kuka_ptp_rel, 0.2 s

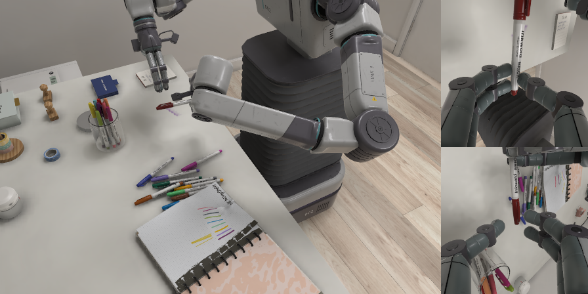R joints 71 18 -54 109 71 -80 -9, 583 105 923, 6 64 -77, 7 76 64, 23, tips 0 -21 146, 12 19 147, -12 19 147. L joints 50 56 -34 108 -80 82 -58, 502 158 882, -6 -64 -77, -7 -76 64, 4, tips 0 11 144, 12 -10 146, -12 -10 146. Torso joints 152. Camera 800 910 1530, -31 -62 -72, -89 45 0

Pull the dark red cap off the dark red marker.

R: GRIP(23.1)
L: PTP_REL {A1 -0.21, A2 0.02, A3 0.10, A4 0.04, A5 0.13, A6 -0.18, A7 -0.18}
L: GRIP(0.0)
